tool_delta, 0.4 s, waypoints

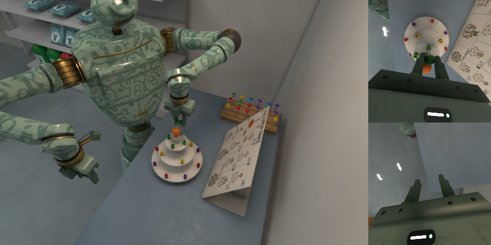R -307 610 306, 1 100 1, 93 0 -36, 45. L -11 629 564, 2 100 -4, 91 -3 -40, 26. Base. Camera 892, 1 74 67, 100 -1 0

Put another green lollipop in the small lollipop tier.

R500500500 L501500500500500500515 B500500500
